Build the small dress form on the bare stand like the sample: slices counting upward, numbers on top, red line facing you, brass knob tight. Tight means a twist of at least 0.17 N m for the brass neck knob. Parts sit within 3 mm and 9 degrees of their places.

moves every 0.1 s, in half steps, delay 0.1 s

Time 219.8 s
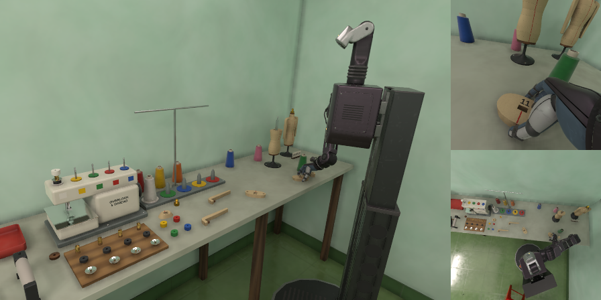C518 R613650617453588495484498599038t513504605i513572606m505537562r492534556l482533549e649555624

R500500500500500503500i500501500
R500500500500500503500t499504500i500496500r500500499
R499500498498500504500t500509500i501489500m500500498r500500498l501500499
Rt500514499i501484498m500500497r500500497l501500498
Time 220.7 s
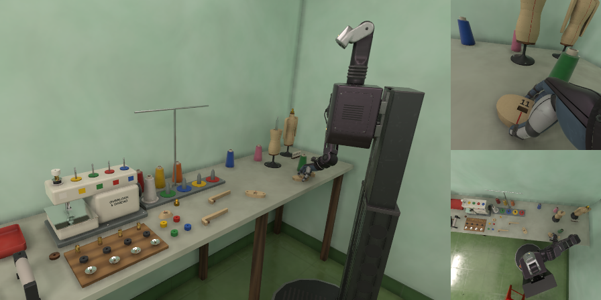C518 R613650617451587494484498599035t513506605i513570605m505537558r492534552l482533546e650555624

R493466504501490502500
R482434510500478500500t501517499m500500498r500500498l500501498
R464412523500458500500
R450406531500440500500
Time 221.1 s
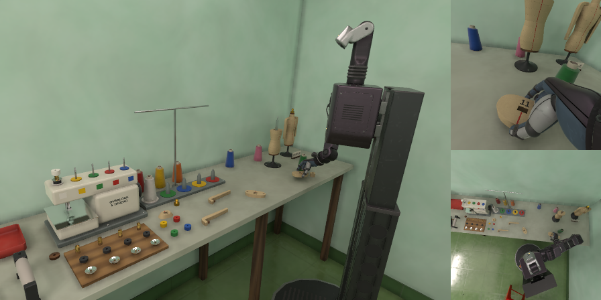C518 R611641619452587489474498597035t512506605i513570605m505537555r492534549l482534544e652548625

R442410537500432500500m500501498r500501499l500501499
R438416539500432500500
R432418541500444500500e531446486
R428416542500458497500t502516499r499501499e523464487
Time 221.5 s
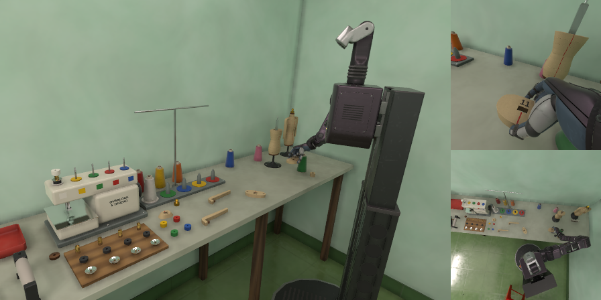C518 R600624625461587469435498576035t513506605i513570605m505538553r492535548l482535543e660529624

R429416541500476497500e518480490
R431422537
R442434527502500499500
R458454516500504500500
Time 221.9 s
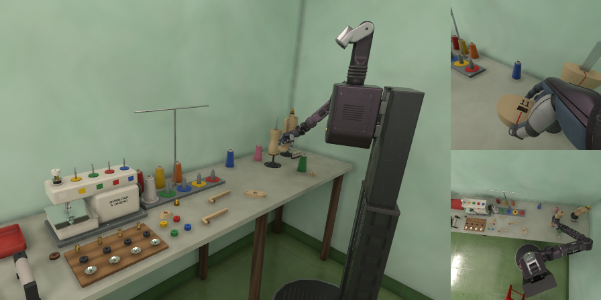C518 R586608633467587463424499565035t513506605i513570605m505538553r491535547l482535543e664524622

R468466509501506502500
R468466509501510502500e442436516
R461448519502512499500e425410518
R448424538503518497500
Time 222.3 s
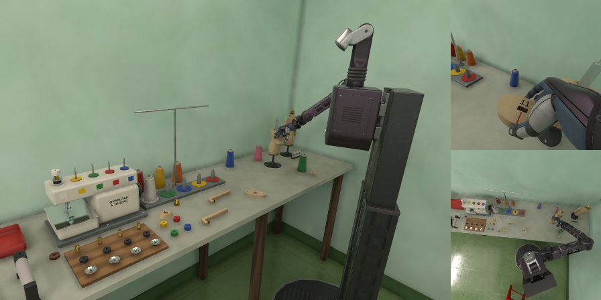C518 R581599636466587464426499567035t513506605i513570605m505538553r491535547l482535543e663522622

R440402556503518497500
R453380565500514497500
R486376571500508500500
R514384573
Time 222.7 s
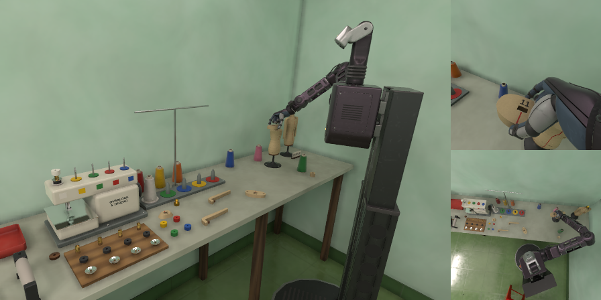C518 R572580648464588468433500574035t513506605i513570605m505538553r491535547l482535543e652504622

R529392578
R535408579e522512494
R534440572499500498500e507522505
R525486555e499532511
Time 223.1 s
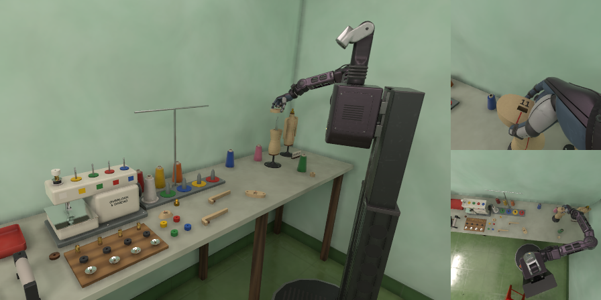C518 R579559666464588468434500575035t513506605i513570605m505538553r491535547l482535543e660506620

R516528536e495540515
R509550519
R502544506
R499524498
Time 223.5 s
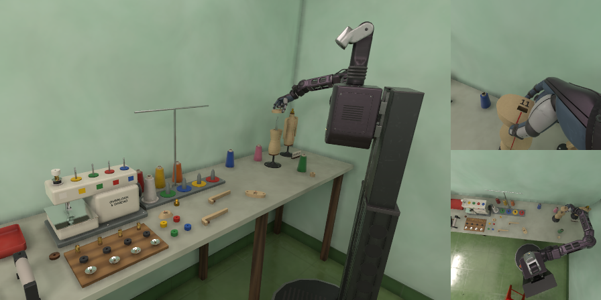C518 R582566671464587468434500575035t513506605i513570605m505538553r491535547l482535543e659512622

hold
hold
hold
R500510497502498499500
R502522499503496500500
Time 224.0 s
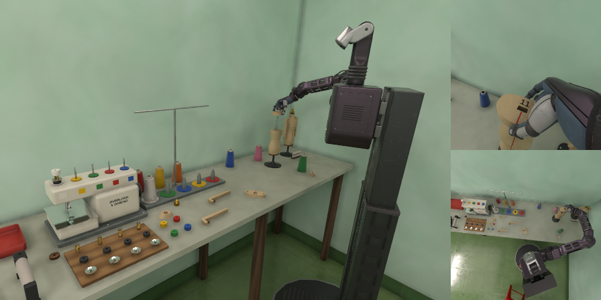C518 R582567671464588468434500575035t513506605i513570605m505538553r491535547l482535543e659513622

R502528499
R499528498
R499528498
R500530497
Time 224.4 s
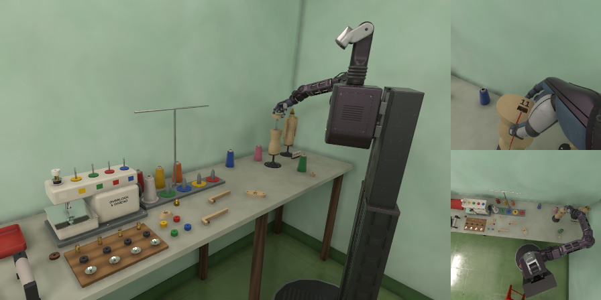C518 R582572671464588468432499574035t513506605i513570605m505538553r491535547l482535543e659515623

R500538497
R499548498
R499560498
R499564498
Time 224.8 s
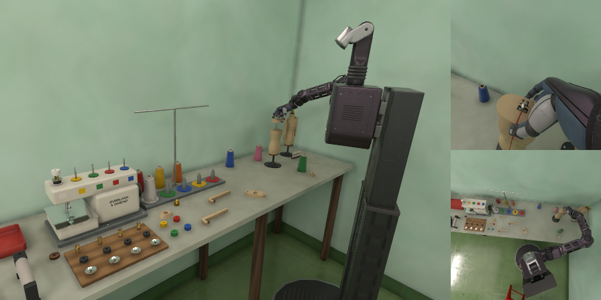C518 R582580671464588468432499574035t513506605i513570605m505538553r491535547l482535543e658519624

R500554497
R500538497
R499518496
hold
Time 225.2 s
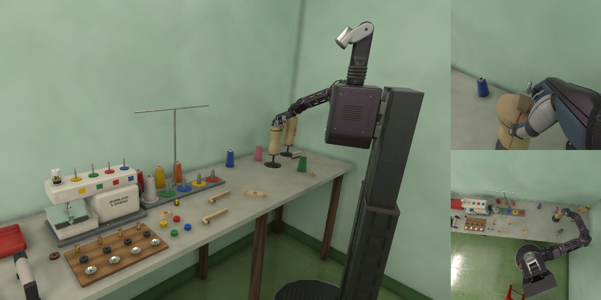C518 R582592671464588468432499574035t514506605i513570605m505538553r491535547l482535543e656525626

hold
R499500498500500497500t500508500i500492500
Rt500499500i500499500
R499500498503500497500t500498500i500502500
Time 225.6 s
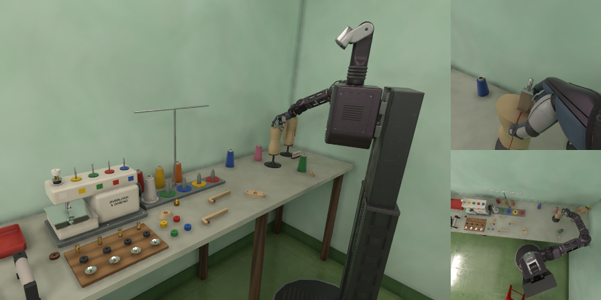C518 R582592671465588468432499574036t514506605i513570605m505538553r491535547l482535543e656525626

R500496500t500496500i500504500
R513476512500498500500t500490500i500512500m500499502r500500501l500500501
R525454523497494503500t499490500i500512500m500499506r500499504l500498504
R521438521497486503500t499496500i500507500m500498506r500499503l500499503
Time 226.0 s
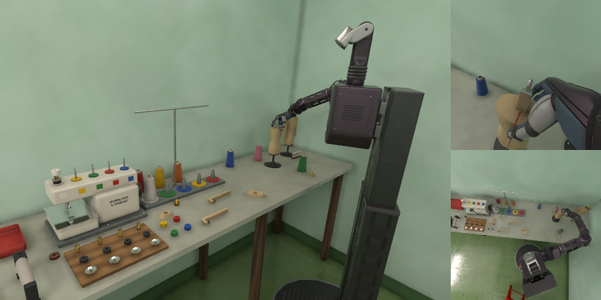C518 R584589673466589469432499573049t514497605i513580606m505537554r491535548l481535544e657524625

R500434506498474501500m500500505r500499505l501498504
R459446478500460500500i500499500m500500504l501499503
R425460448502450499500t500501500r500500504
R404480427502444499500r500500502
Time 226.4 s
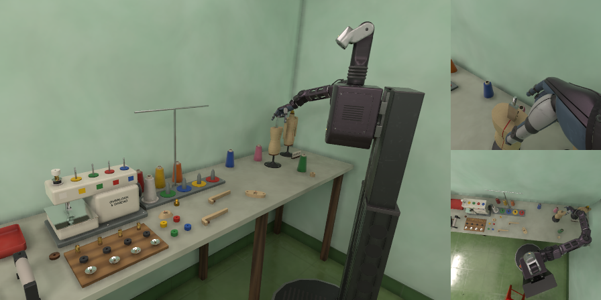C518 R583578674470588463421499561052t513495605i513583606m505536560r491534553l482533548e655526626

R396494415500440500500m500500501l500500501
R397508407500436500500l500500501
R403516402501432502500
R413522398501432502500e401548502
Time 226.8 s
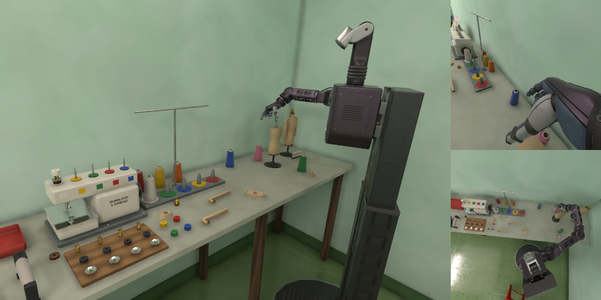C518 R562577655491588454402499518051t513496605i513583605m505536562r491534555l482533550e637543630

R423526400500434500500e404526497
R435530405500438500500e411510496
R445532410501444502500e421500495
R449538406501442502500e420494491
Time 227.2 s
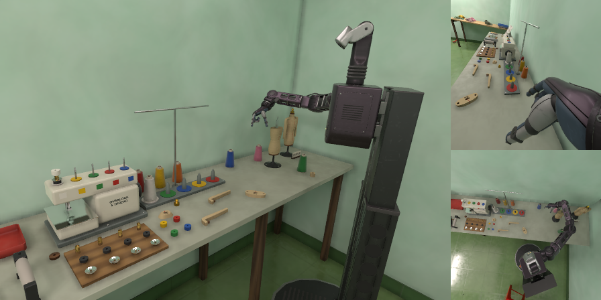C518 R548583636512589455404499474051t513496605i513583605m505536562r491534555l482533550e619546629

R447542397501440502500e410488486
R448548389500438500500e402488477
R451552383500440500500e399492469
R457556381500444500500e406508460
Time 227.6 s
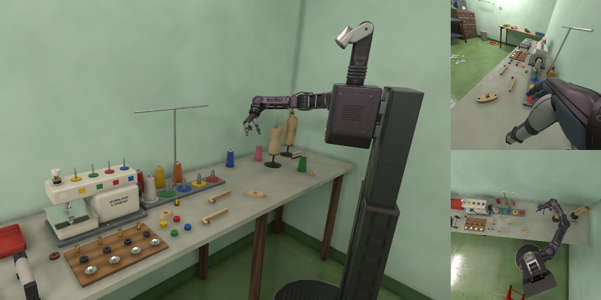C518 R539591619526589462420499441051t513496605i513583605m505536562r491534555l482533550e605544626

R462558379498448501500e411516453
R468558376498452501500e420520448
R472560378501456502500e423522443
R482568380501460502500e432530440
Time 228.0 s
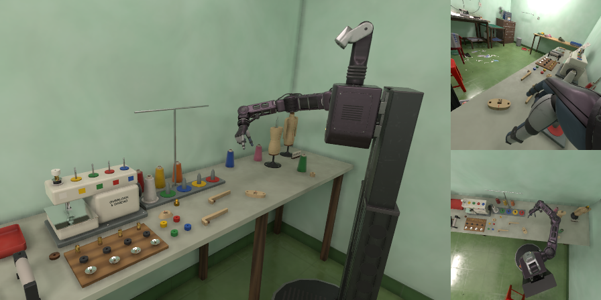C518 R531602595538589474447498415051t513496605i513583605m505536562r491534555l482533550e587546617

R490576386500464500500
R502588397500470500500
R516598412500476500500
R529606430501482502500
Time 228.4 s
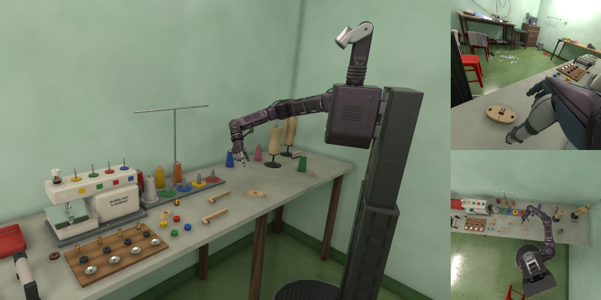C518 R529617573544589485470498404051t513496605i513583605m505536562r491534555l482533550e575554604

R536604450500488503500
R536584468e505544472
R528558483500498500500e505528482
R515528492
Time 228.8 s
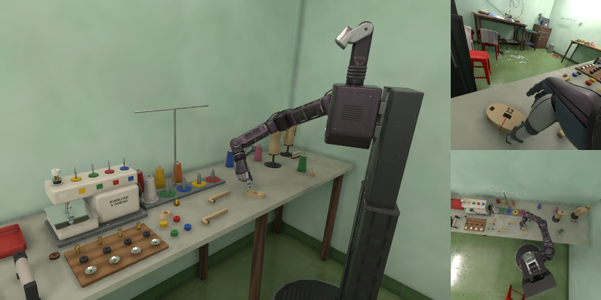C518 R536639562544589489480498402051t513496605i513583605m505536562r491534555l482533550e574567594

hold
hold
hold
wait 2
R502498499
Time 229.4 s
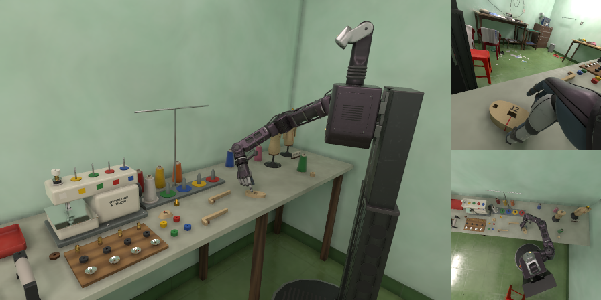C518 R537641562545589489480498402051t513496605i513583605m505536562r491534555l482533550e574568594

hold
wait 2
R509512498t500504500i500495500
R514524498
R516530497i500496500
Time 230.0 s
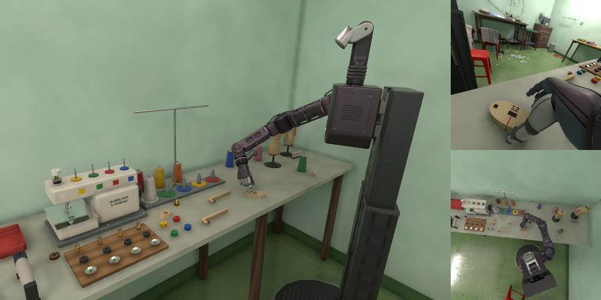C518 R538643562545589489480498402047t513498605i513580606m505536562r491534555l482533550e575569594

R514528495t500503500i500496500
R513524494t500503500i500495500
R510518496
R509514498t500503500i500495500
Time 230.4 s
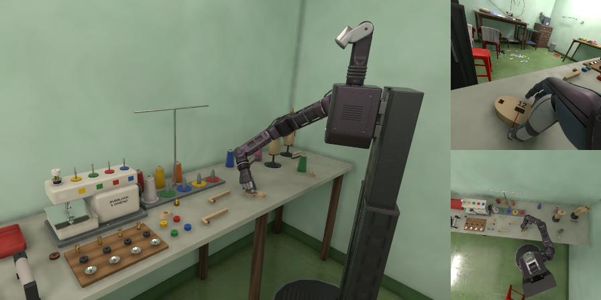C518 R540648561545589489480498402041t513501605i513575605m505536562r491534555l482533550e576572593

R506510498i500495500
Rt500503500i500495500
R503502497500500497500t500498500i500495500
Rt499498500i500495500
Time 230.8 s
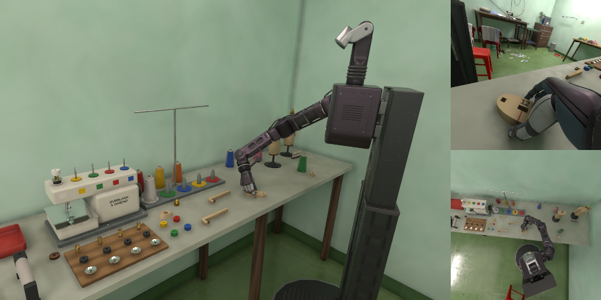C518 R541650561544589489480498402037t513503605i513568605m505536562r491534555l482533550e576573591

R502502499499500496500i500495500
Ri500495500
R502502499499500496500i500495500
Rt499500500i500498500
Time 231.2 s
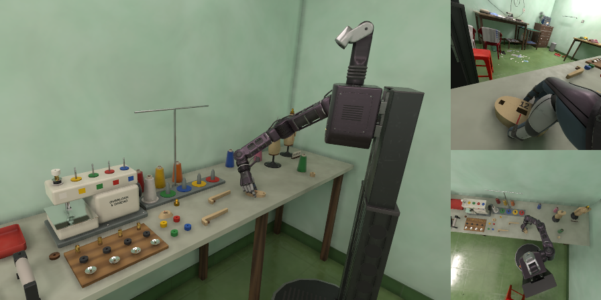C518 R541650561547588489480498402035t513502605i513564606m505536562r491534555l482533550e575574590

R502502499500500497500t499506500i500494499m500500499r500500499l501500499
R502502499499500496500t499511500i501491498m500500497r500500497l501500498
hold
R503502497499500496500t499512500i501490498m500500497l501500498
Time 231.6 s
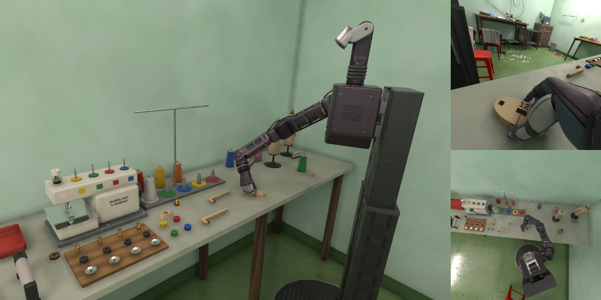C518 R541650561549587488480498402034t514503605i513561605m505536561r491534554l482533549e574574588

Rm500500497r500500498l501500498
R502500496r500500498
Rm500500497r500500498l500500498
hold
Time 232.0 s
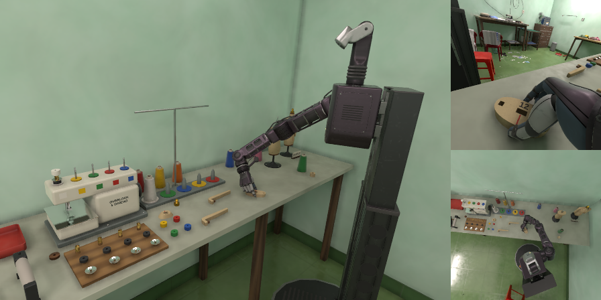C518 R541650561550586488480498402033t513503605i513561605m506536556r492534551l482533545e573575586

Rm500500497r500500498l500500498
hold
R504486505500502500500
R507458517500510500500m500501499r500501498l500501499
R513430542500524500500e548448612
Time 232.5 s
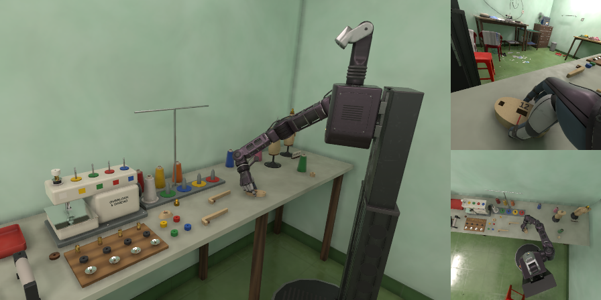C518 R541648562550586488479498402033t513503605i513561605m506536554r492534549l482533544e574574587

R521412569498540501500e575434631
R531406590498552501500e601430630
R536408602500560500500e615432612
R537412606499560498500e620438589
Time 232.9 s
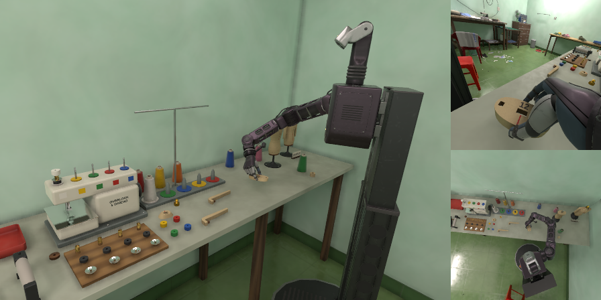C518 R546631577544586474452498412033t512503605i513561605m506537553r492534548l482534543e588562612

R537414606499560498500t502511500r500501499l500501500e620438570
R537416606500558500500e616440553
R539416605500554500500e612442537
R540416606500550500500e606448524
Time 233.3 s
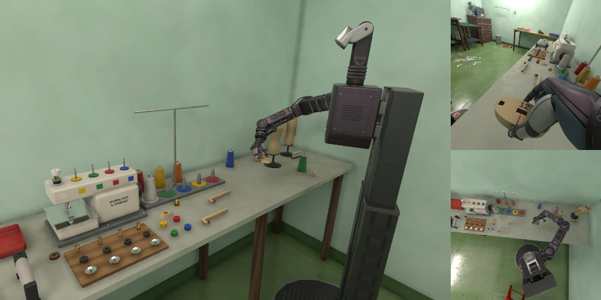C518 R553612601528586457418498443033t514503605i513561605m506537553r492535547l482535543e618546629

R540416603500548500500e595452515
R541416605500548500500e589454507
R541418605500548500500
R543418603499550498500
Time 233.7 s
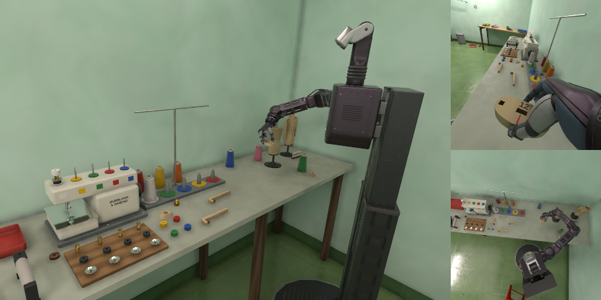C518 R560597619514586451405498470033t514503605i513561605m506537553r492535547l482535543e632539631

R543420603499552498500
R544420605500558500500
R544422605500562500500
R546424604500568500500
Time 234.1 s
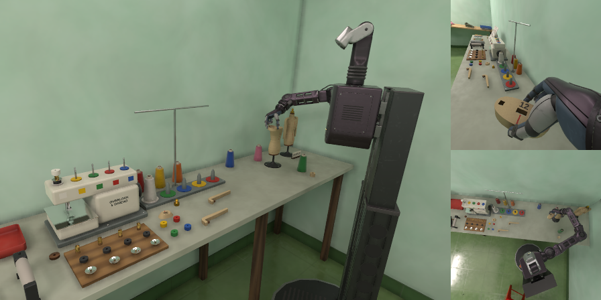C518 R568581641494586449400498508033t514503605i513561605m506537553r492535547l482535543e647533629

R547426602502570499500
R547434599502572499500t499511500r500501500
R545446596500572500500
R535472579501560502500
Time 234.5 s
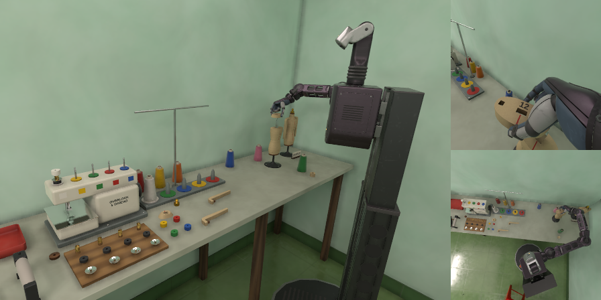C518 R578566664469586459419498559033t513503605i513561605m506537553r492536547l482535543e660529624

R523502554501540502500
R511518528502522499500
R502514509
hold
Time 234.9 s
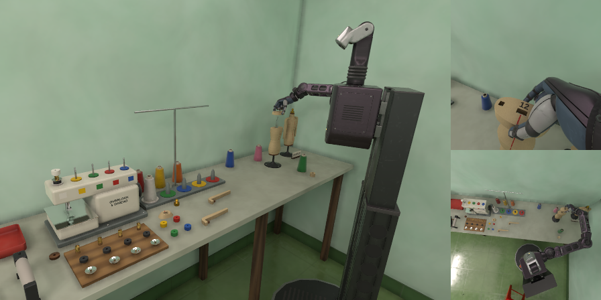C518 R581567673461586467432498574033t513503605i513561605m506537553r492536547l482535543e662528623

hold
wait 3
R497500497t501511500
R496500495
hold
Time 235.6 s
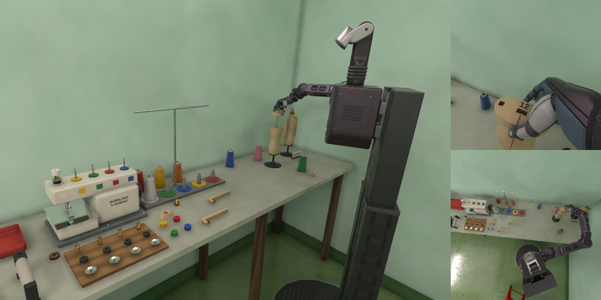C518 R581568673461586467432498573033t513503605i513561605m506537553r492536547l482535543e662528623

hold
hold
R499508498499502498500
R497520497499502496500
R497526497
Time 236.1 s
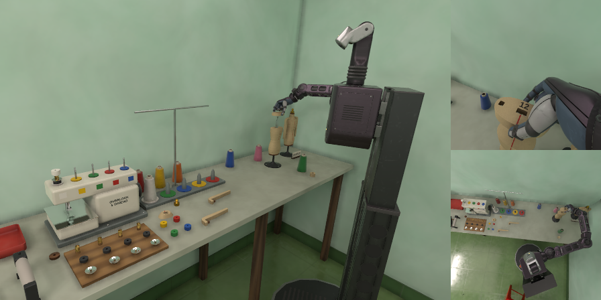C518 R581569672462586467433499574033t513503605i513561605m506537553r492536547l482535543e662528623

R499526496
R500524497
R500526497
R499530498
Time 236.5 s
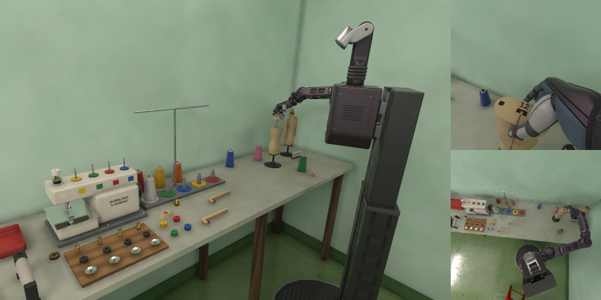C518 R581574672463587467433500574033t513503605i513561605m506537553r492536547l482535543e661529624

R499538498
R499546498
R499550498
R499542498
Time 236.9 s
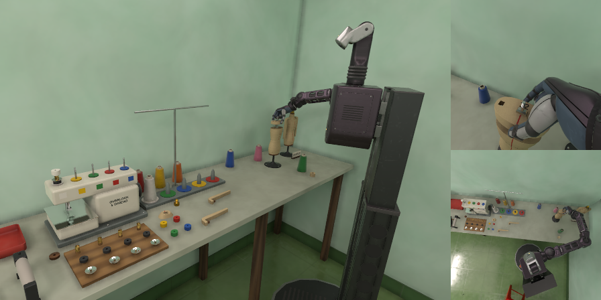C518 R581584672463586466433500574033t513503605i513561605m506537553r492536547l482535543e659530625

R500530497
R500516497502502499500
hold
hold
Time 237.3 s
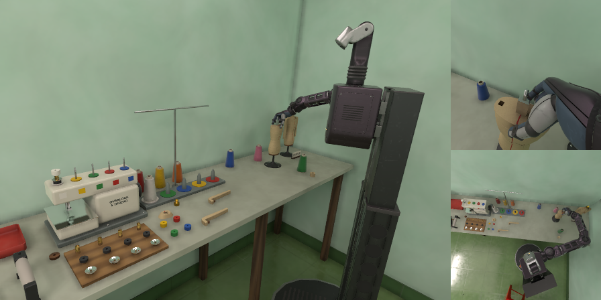C518 R581588672463587467433499575033t513503605i513561605m506537553r492536547l482535543e658531625

hold
Rt501509500i501493499
R497500497502498499500t500503500i500498500
R497500497503500497500t500499500i500501500
R499494498t500497500i500503500
R511476509500500500500t500495500i500505500
